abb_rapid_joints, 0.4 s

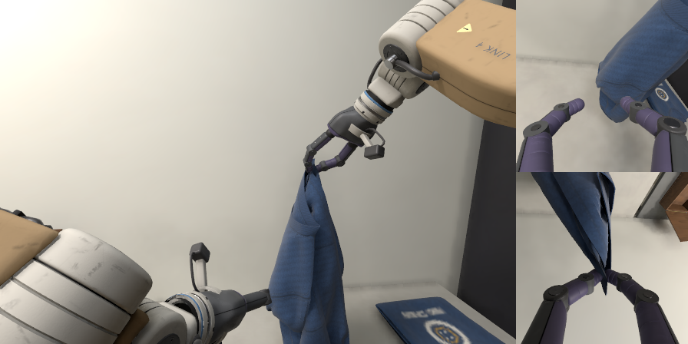R joints 142 3 -129 24 -69 61 32, 572 -181 569, 57 40 -71, -24 92 32, 0, tips 0 -7 147, 0 9 148. L joints 140 3 -111 121 -52 -27 -60, 448 -17 354, 77 -40 -51, -22 -90 38, 45, tips 0 31 146, 0 -30 147. Torso joints 504. Base. Head -6 9. Camera 114 -10 632, 98 -10 -16, -10 -100 0
T_ROB_R: MoveAbsJ [141.7,2.8,-129.2,24.2,-69.2,61.4,32.3], vmax, fine, tool0;
T_ROB_R: g_MoveTo 0.0;
T_ROB_R: Set_thumb [0.0,-6.8,147.0];
T_ROB_R: Set_index [0.0,8.8,147.9];
T_ROB_L: MoveAbsJ [139.8,2.8,-111.0,121.3,-52.3,-27.2,-60.2], vmax, fine, tool0;
T_ROB_L: g_MoveTo 44.6;
T_ROB_L: Set_thumb [0.0,31.2,146.4];
T_ROB_L: Set_index [0.0,-29.9,146.6];
Set_torso [503.7];
Set_base [0.0,0.0,0.0];
Set_head [-5.7,8.7];

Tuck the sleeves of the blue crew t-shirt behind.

T_ROB_R: MoveAbsJ [140.8,1.6,-135.1,23.1,-65.4,67.8,46.2], vmax, fine, tool0;
T_ROB_R: Set_thumb [0.0,26.6,124.6];
T_ROB_R: Set_index [0.0,-37.2,112.0];
T_ROB_L: MoveAbsJ [139.9,3.8,-110.7,120.3,-49.1,-29.2,-69.8], vmax, fine, tool0;
T_ROB_L: g_MoveTo 44.8;
T_ROB_L: Set_thumb [0.0,31.5,146.4];
T_ROB_L: Set_index [0.0,-30.2,146.7];
